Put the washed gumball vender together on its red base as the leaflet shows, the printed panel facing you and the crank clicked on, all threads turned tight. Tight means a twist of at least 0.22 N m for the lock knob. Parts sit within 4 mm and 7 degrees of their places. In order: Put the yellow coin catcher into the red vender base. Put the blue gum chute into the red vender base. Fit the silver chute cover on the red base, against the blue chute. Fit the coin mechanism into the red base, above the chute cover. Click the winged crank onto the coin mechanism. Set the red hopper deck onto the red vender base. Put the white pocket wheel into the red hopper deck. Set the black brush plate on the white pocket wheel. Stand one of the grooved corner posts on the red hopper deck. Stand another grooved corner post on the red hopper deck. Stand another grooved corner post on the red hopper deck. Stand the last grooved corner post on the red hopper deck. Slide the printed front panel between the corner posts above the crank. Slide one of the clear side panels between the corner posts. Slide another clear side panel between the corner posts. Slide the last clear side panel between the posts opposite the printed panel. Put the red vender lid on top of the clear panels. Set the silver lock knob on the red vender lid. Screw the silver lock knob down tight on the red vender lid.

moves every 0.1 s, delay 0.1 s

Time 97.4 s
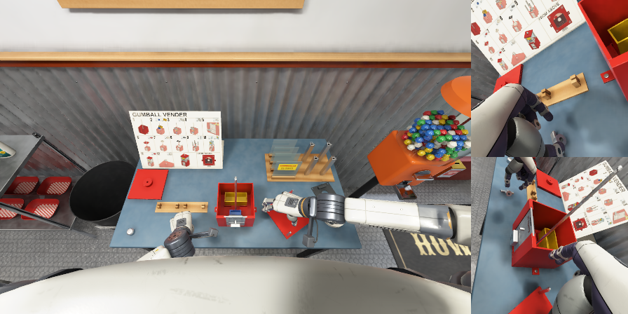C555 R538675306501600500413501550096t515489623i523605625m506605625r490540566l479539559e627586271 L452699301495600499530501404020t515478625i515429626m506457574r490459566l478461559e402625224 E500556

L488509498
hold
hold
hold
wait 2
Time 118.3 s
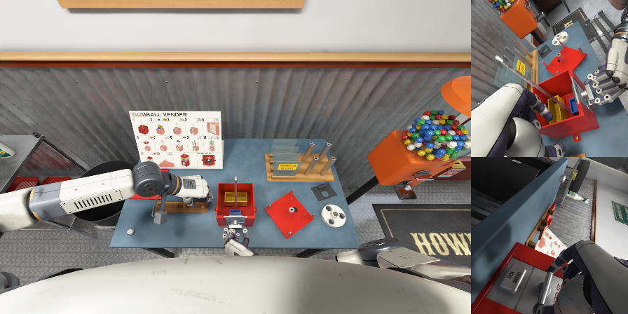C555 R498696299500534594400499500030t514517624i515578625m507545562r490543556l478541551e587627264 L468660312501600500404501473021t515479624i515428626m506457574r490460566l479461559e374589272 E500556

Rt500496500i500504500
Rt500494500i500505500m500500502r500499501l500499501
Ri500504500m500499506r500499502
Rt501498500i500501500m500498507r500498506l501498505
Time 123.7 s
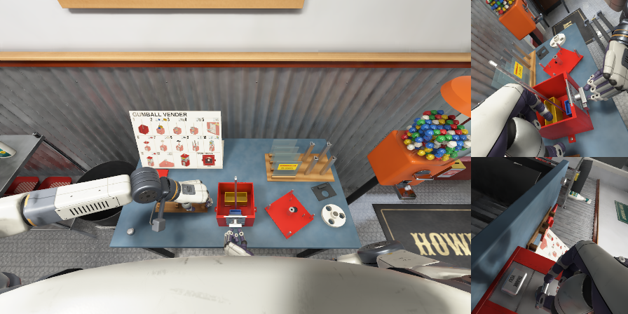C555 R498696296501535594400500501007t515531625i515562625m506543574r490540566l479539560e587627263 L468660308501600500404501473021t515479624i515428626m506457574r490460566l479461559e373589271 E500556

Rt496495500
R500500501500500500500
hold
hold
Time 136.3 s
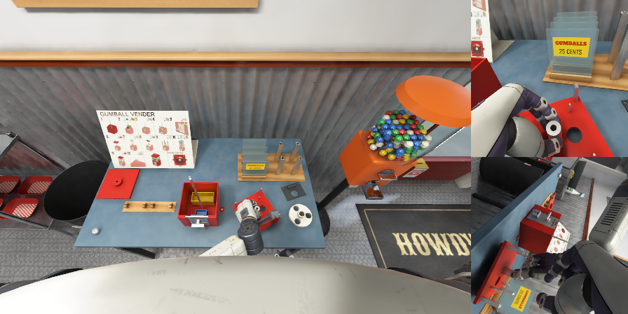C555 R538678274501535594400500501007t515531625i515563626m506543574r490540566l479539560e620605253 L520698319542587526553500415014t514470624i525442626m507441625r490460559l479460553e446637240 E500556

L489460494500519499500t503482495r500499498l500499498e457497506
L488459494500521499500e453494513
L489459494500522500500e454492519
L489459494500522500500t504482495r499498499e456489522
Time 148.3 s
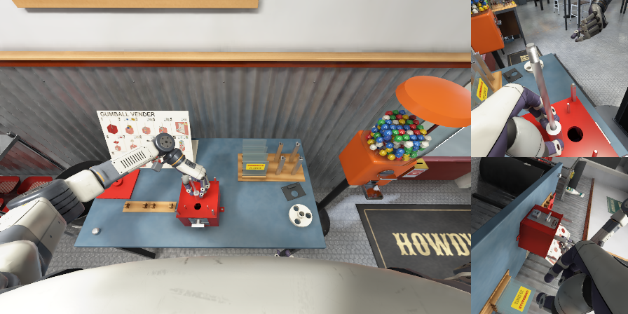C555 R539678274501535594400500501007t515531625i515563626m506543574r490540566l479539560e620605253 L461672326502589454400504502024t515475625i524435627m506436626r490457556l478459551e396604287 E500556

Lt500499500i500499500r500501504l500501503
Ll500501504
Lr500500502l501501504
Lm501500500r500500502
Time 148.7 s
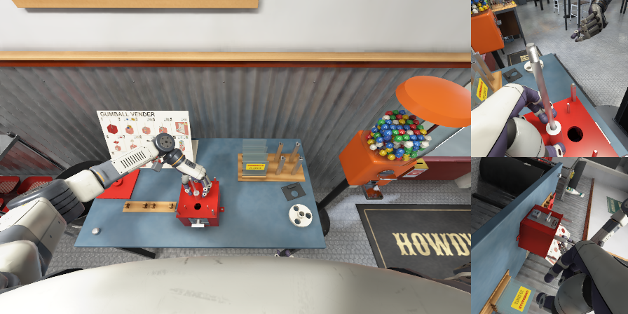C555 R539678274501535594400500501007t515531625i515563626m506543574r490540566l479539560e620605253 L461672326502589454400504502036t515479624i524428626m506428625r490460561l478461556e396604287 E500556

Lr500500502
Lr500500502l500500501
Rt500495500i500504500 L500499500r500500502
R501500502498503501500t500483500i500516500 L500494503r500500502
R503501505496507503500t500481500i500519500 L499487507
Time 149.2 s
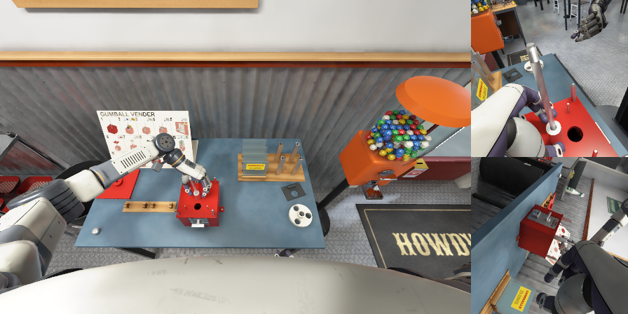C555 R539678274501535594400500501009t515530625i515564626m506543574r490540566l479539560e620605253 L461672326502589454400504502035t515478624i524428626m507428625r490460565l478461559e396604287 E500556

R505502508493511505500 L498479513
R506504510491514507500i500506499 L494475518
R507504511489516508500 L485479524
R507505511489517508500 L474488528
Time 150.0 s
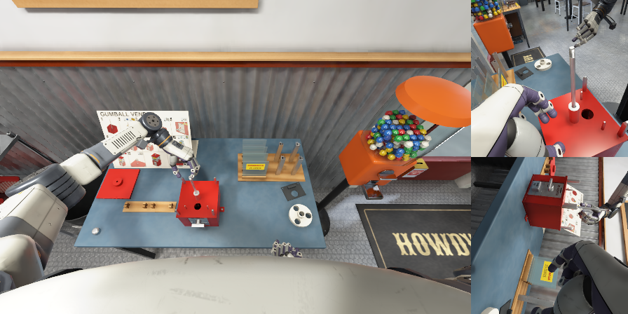C555 R544681281524558578408489537037t515511625i515583625m506543574r490540566l479539560e620606251 L448662341503589454400504502035t515478624i524428626m507428625r490460566l478461559e397597294 E500556

R508504512489517508500 L450500482
R508504511489517508500 L452500470
R508504512489517507500e500499505 L461500469
R508504513489517507500e500499507 L471500475
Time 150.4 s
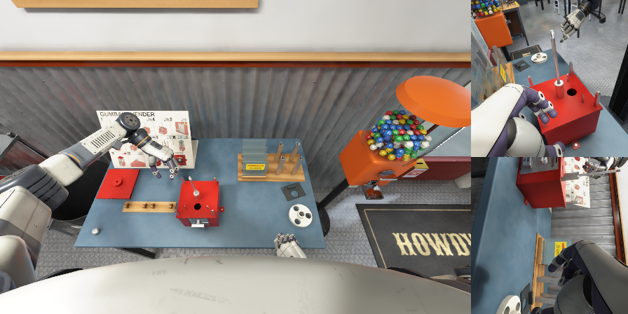C556 R547683285532570564418487556037t515511625i515583625m506543574r490540566l479539560e620606251 L431662339502589454400503502035t515478624i524428626m507428625r490460566l478461559e389594289 E500556

R509504514489517508500 L485500487
R510505514489517508500
R510505514489517508500
R510505514489517508500
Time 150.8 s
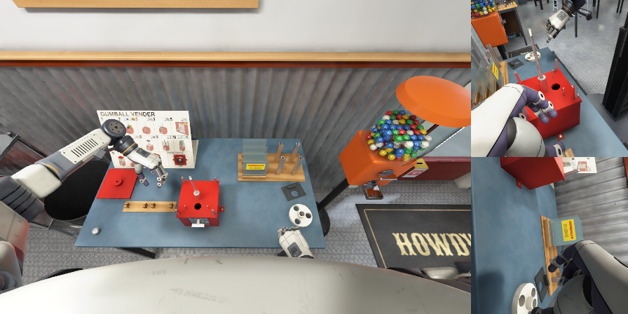C555 R550685289537581545434489574037t515511625i515583625m506543574r490540566l479539560e621605254 L421662331502589455400503502035t515478624i524428626m507428625r490460566l478461559e383593283 E500556

R509505513490517508500
R509505513490517508500
R509505513492517509500
R510505513494516510500 L500500500
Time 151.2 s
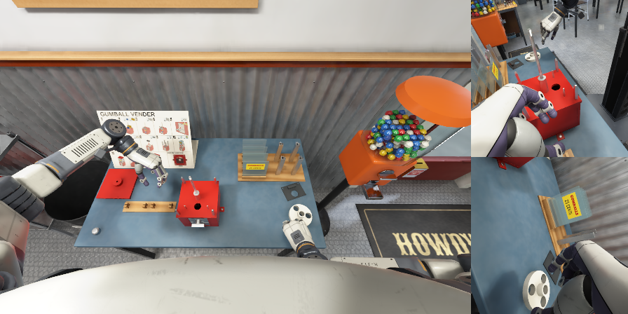C555 R554688294535591521456496590037t515511625i515583625m506543574r490540566l479539560e621604255 L421662331502589454400503502035t515478624i524428626m507428625r490460566l478461559e383593283 E500556

R511505512498516511500
R511505511501516512500e503496498
R511506510503517513500e503497497
R511506511504517513500e503497496
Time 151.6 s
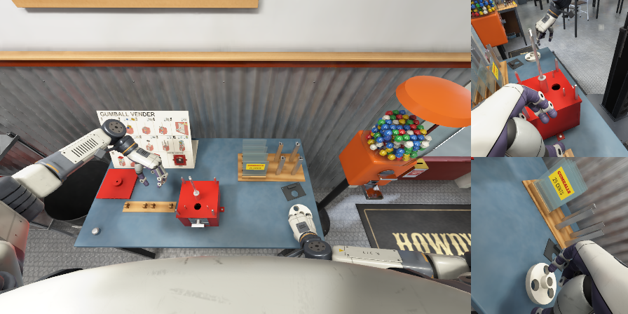C555 R557690298527596511475496597037t515511625i515583625m506543574r490540566l479539560e622602255 L421662330502589454400503502035t515478624i524428626m507428625r490460566l478461559e383593283 E500556

R511506511504517513500
R511505511504517513500
R511506510504517513500
R511506510504517513500
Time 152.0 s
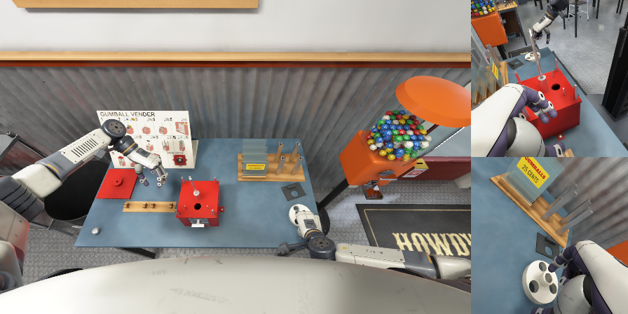C555 R561693302510599511502489599037t515511625i515583625m506543574r490540566l479539560e623602253 L421662331502589454400503502035t515478624i524428626m507428625r490460566l478461559e383593283 E500556

R511506510503517513500
R511506510503517513500
R511506510503517513500
R510506510504517513500
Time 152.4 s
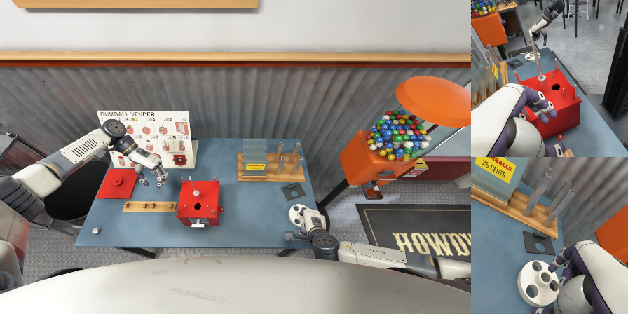C555 R565695307495599514526487596037t515511625i515583625m506543574r490540566l479539560e623602251 L421662331502589454400503502035t515478624i524428626m507428625r490460566l478461559e383593283 E500556

R510506510504517513500e498503498
R510507509504517513500
R511507510503516512500
R510507510503517513500
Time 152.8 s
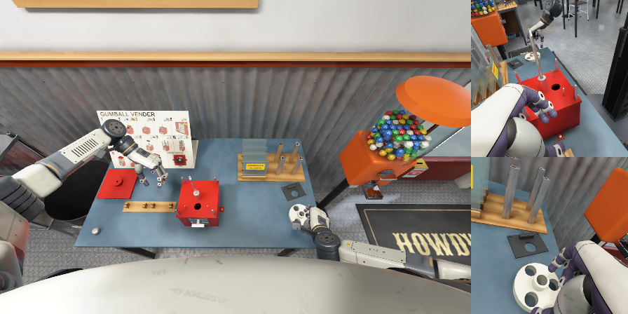C555 R568697311482596522549489587037t515511625i515583625m506543574r490540566l479539560e623603249 L421662331502589454400503502035t515478624i524428626m507428625r490460566l478461559e383593283 E500556

R511506510503517513500
R510506508503516512500
R508505507503513510500
R506504505502510507500
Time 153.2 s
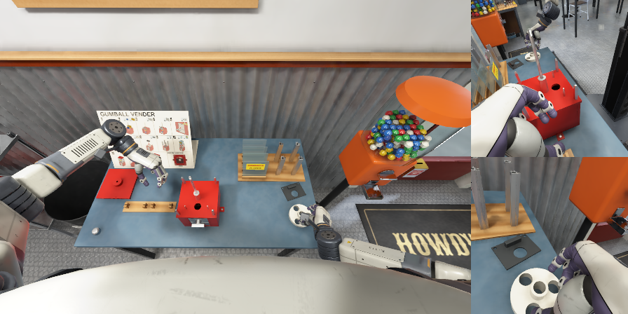C555 R571700314473592529566496575037t515511625i515583625m506543574r490540566l479539560e622605247 L421662331502589454400503502035t515478624i524428626m507428625r490460566l478461559e383593283 E500556

R503502503501506504500
hold
hold
hold
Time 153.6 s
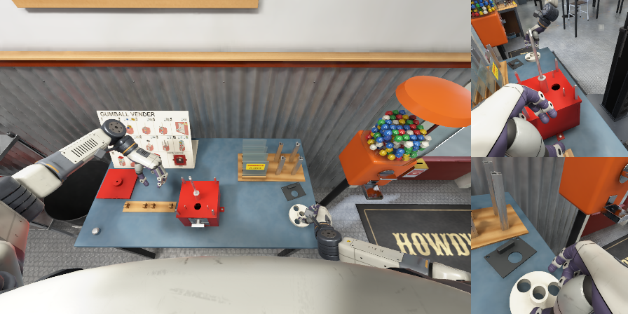C555 R573701316469588535575500566037t515511625i515583625m506543574r490540566l479539560e621606246 L421662331502589454400503502035t515478624i524428626m507428625r490460566l478461559e383593283 E500556

R499506501501500500500
R498512503
R497518504
R497520504e489511505
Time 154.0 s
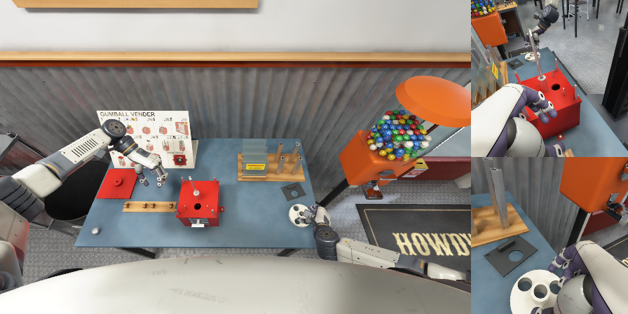C555 R573704317469588535575500566037t515511625i515583625m506543574r490540566l479539560e619608246 L421662331502589454400503502035t515478624i524428626m507428625r490460566l478461559e383593283 E500556

R498518503
R498514502
R499507502
hold
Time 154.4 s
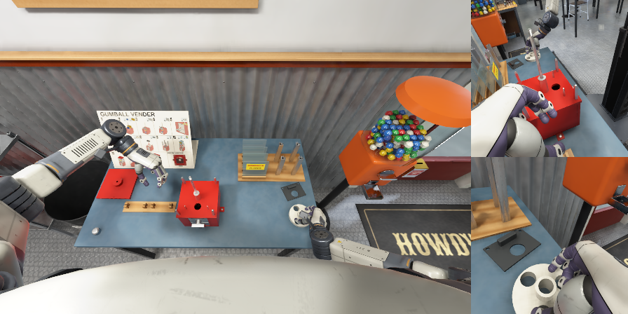C555 R572710318469588536575500567037t515511625i515583625m506543574r490540566l479539560e615612247 L421662330502589454400503502035t515478624i524428626m507428625r490460566l478461559e383593283 E500556

R500500500
Rt500506499i500495500
hold
Rt500506500i500495500
Rt501504500i500495500
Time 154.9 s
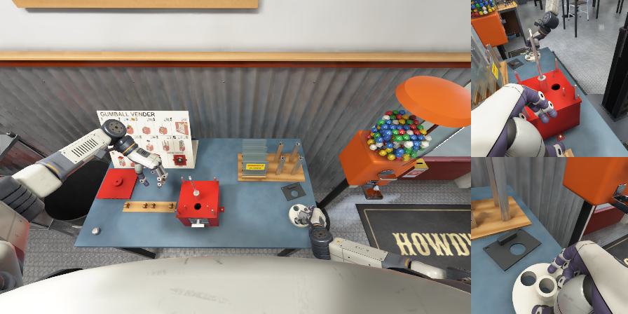C555 R572710318469588536575499566031t515515624i515579625m506543574r490540566l479539560e615612248 L421662331502589454400503502035t515478624i524428626m507428625r490460566l478461559e383593283 E500556

Rt500503500i500495500
Rt500503500i500496500
Rt500503500i500496500
Rt500503500i500496500
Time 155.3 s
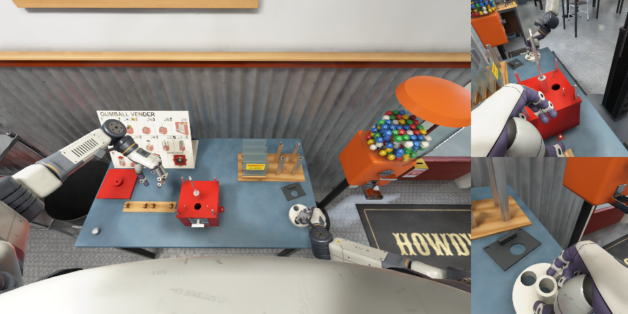C555 R572710318469588536575499566023t515520624i515573625m506543574r490540566l479539560e615612248 L421662331502589454400503502035t515478624i524428626m507428625r490460566l478461559e383593283 E500556

Rt500504500i500496500
Rt500504500i500496500
Rt500504500i500496500
Rt500504500i500496500
Rt500499500i500495500
Rt500503499i500496499m500500499
Rt501509498i501492498m500500497r500501498l500501498
Rt501514497i501489497r500500497l501500497
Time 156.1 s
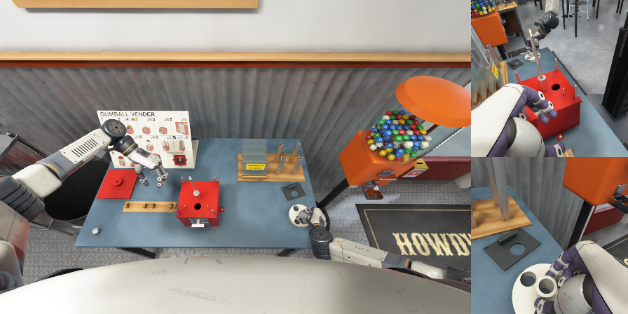C555 R572710318469588536575499566017t515524624i515568626m506543574r490540566l479539560e615612248 L421662331502589454400503502035t515478624i524428626m507428625r490460566l478461559e383593283 E500556

R500499500t501509498i501494498m500500497l501501497
R500494500t500505499i500497499m500500497r500500497l501501498
R499488501500499500500m500500497r500500497l500500498
R494479501500496500500t500504499m500500497l500500498
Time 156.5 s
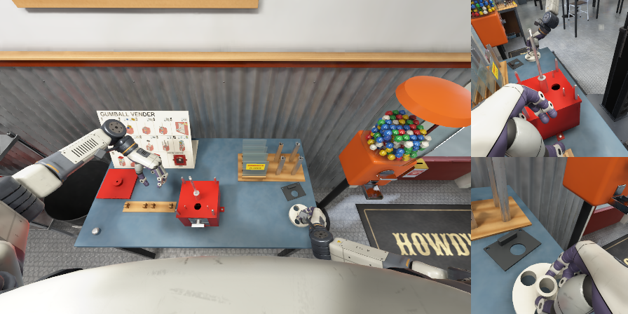C555 R572709318469588535575500566015t515526624i515568625m507544570r490540562l479540556e615612247 L421662331502589454400503502035t515478624i524428626m507428625r490460566l478461559e383593283 E500556

R487473502500491500500m500500497r500501498l500500498
R478469503500486500500t501505499i501494499l500501498
R471468504500482500500t501507499i501492499m500501498r499501498e513483510
R468468504500480500500t501508498i501491498m500501498r499501498l500501498e512484512
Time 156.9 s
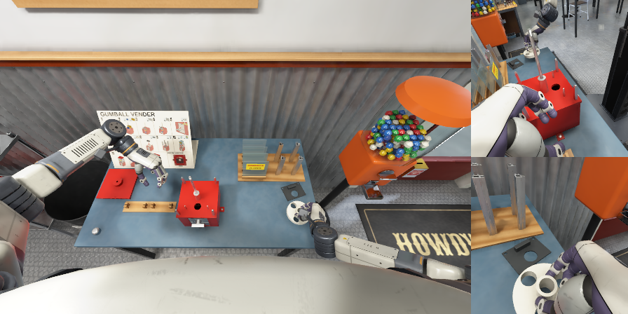C555 R566699319465588531565499576015t515526624i515568625m507544566r490541559l479540553e619607248 L421662331502589454400503502035t515478624i524428626m507428625r490460566l478461559e383593283 E500556

R466467504500479501500t501510498i501490498m500501498r500501498e511484513
R466467504500478501500t501511497i501489497m500501498r500501498l500501498e510485513
R466466504500478501500t501512497r500501498e508485515
R466467504500478500500t501513497i502488497m500500499e507486516
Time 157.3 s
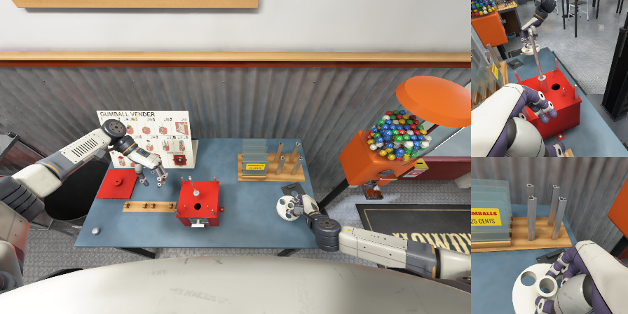C555 R554688319458588522545500589015t515526624i515567625m507545564r490542557l478541552e624601253 L421662330502589454400503502035t515478624i524428626m507428625r490460566l478461559e383593283 E500556

R466467504500479500500m500500499r500501499e505487518
R467467505500479500500e503487520
R466467504500479501500e502486522
R466467505500479501500
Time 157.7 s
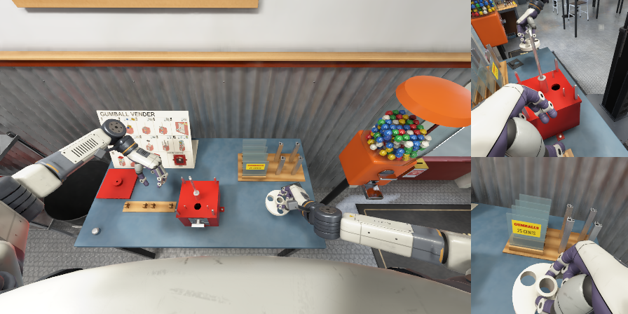C555 R541675320454588509519500598015t515526624i516567625m507545563r490543556l478542551e626596260 L421662331502589454400503502035t515478624i524428626m507428625r490460566l478461559e383593283 E500556

R466467504500479500500
R466467505500479500500
R465466504500479500500
R465467504500479500500
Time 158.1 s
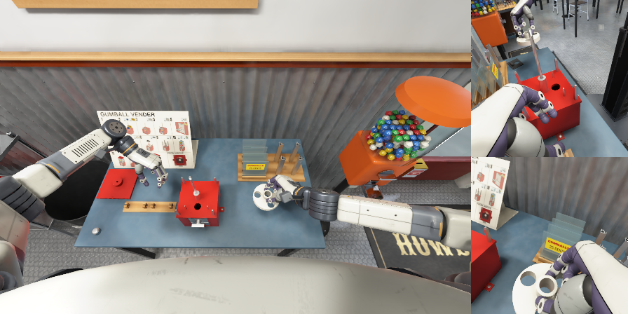C555 R526661321453588494487499599015t515526624i516567625m507545563r490543556l478542551e625591270 L421662331502589454400503502035t515478624i524428626m507428625r490460566l478461559e383593283 E500556

R465467504500479500500
R465467505499479501500e487476543
R465467505499479500500
R466469505500479500500
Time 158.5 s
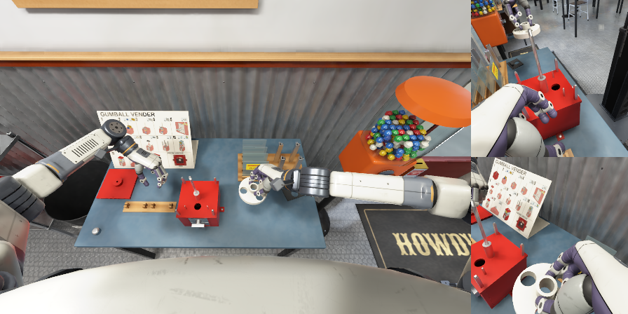C555 R513649322456588482460500592015t515526624i516567625m507545563r490543556l478542551e621585284 L421662331502589454400503502035t515478624i524428626m507428625r490460566l478461559e383593283 E500556

R465470504500479500500
R465472504500479500500
R464474504500479500500
R461477504500479500500e461460543
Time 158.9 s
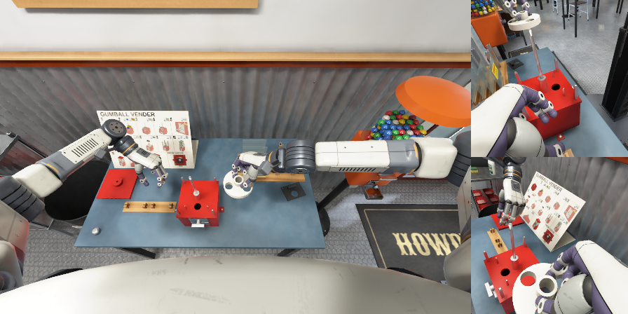C555 R499637323464588471436500577015t515526624i516567625m507545563r490543556l478542551e612574300 L421662331502589454400503502035t515478624i524428626m507428625r490460566l478461559e383593283 E500556

R457478504499479500500e454461541
R454480505499479500500
R453483505500479500500
R453487504500479500500
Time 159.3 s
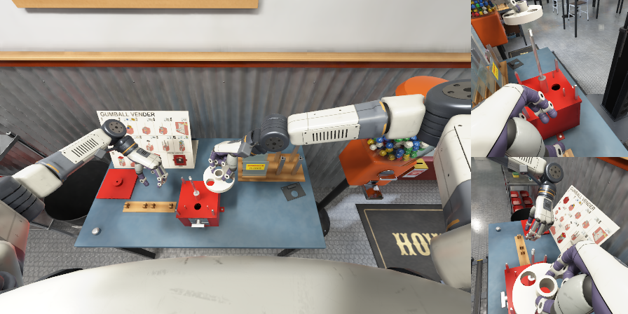C555 R483630324474588461418500557015t515526624i516567625m507545563r490543556l478542551e595560315 L421662331502589454400503502035t515478624i524428626m507428625r490460566l478461559e383593283 E500556

R453489503500479500500
R457494503499480501500
R462500503500482501500
R474513502500488501500e467519504
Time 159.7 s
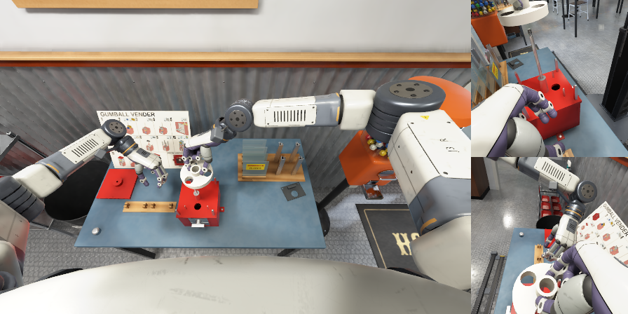C555 R466626325485588455405500532015t515526624i516567625m507545563r490543556l478542551e577565322 L421662331502589454400503502035t515478624i524428626m507428625r490460566l478461559e383593283 E500556

R485525500
R496536500
R500540500
R501542500
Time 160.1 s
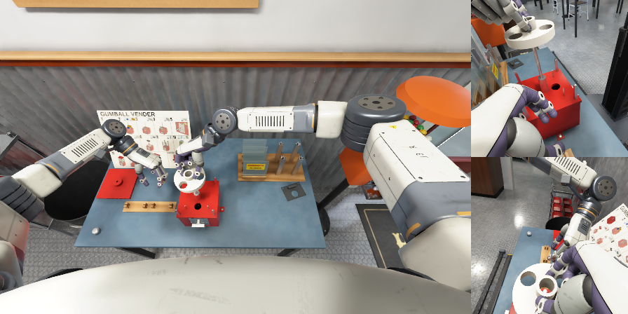C555 R461636325488588454403500525015t515526624i516567625m507545563r490543556l478542551e568573322 L421662331502589454400503502035t515478624i524428626m507428625r490460566l478461559e383593283 E500556

R500543500
R500542500e492524492
R500540500e491521492
R500532500e492518493
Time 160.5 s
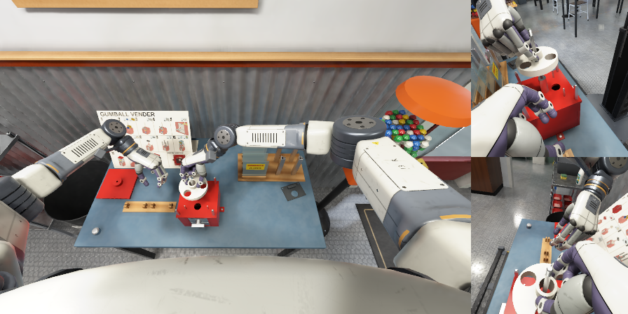C555 R461652325488588454403500525015t515526624i516567625m507545563r490543556l478542551e565584319 L421662331502589454400503502035t515478624i524428626m507428625r490460566l478461559e383593283 E500556

R500525500
R500513500
hold
hold
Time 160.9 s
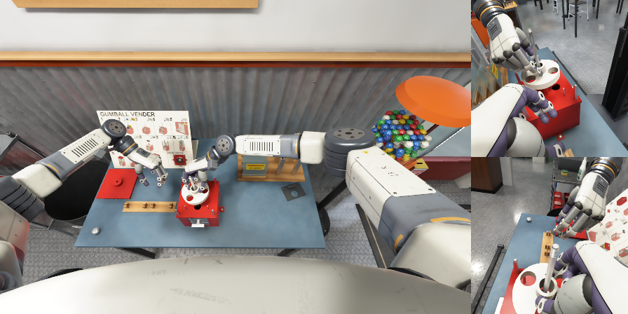C555 R461661325488588454403500525015t515526624i516567625m507545563r490543556l478542551e562590317 L421662330502589454400503502035t515478624i524428626m507428625r490460566l478461559e383593283 E500556

hold
hold
hold
R500501500
R500502500
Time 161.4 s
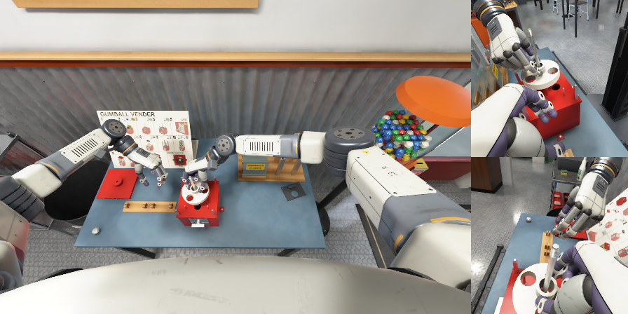C555 R461661325488588454403499525015t515526624i516567625m507545563r490543556l478542551e562590317 L421662331502589454400503502035t515478624i524428626m507428625r490460566l478461559e383593283 E500556

R500504500
R500505500501501500500
R500506499
R500506499
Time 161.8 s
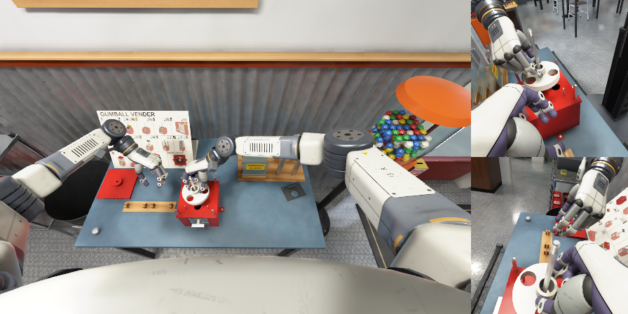C555 R461662325487588455403499526015t515526624i516567625m507545563r490543556l478542551e562591316 L421662331502589454400503502035t515478624i524428626m507428625r490460566l478461559e383593283 E500556

R501506499500501500500
R500506500
R500506500
R500506500
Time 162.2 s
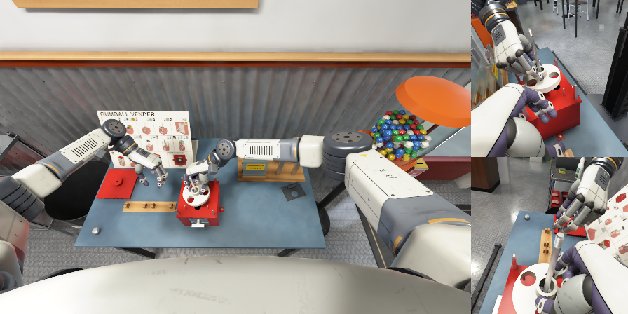C555 R461665325487588455404499527015t515526624i516567625m507545563r490543556l478542551e562592316 L421662331502589454400503502035t515478624i524428626m507428625r490460566l478461559e383593283 E500556

R500506500
R500506500501500500500t502512498i501487497
R500506499
R500506500
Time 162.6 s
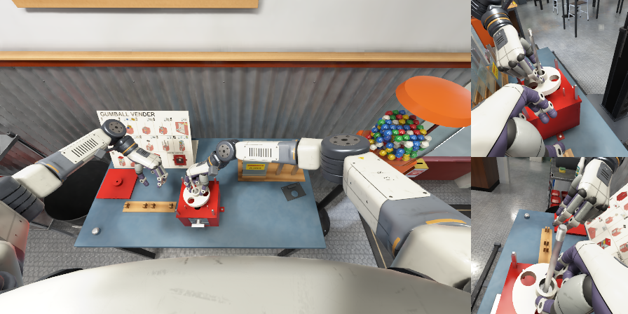C555 R461667325487589455404499527015t515526624i515567625m507545563r490543556l478542551e561593315 L421662331502589454400503502035t515478624i524428626m507428625r490460566l478461559e383593283 E500556

R500505500
R500503500
R500502500
hold
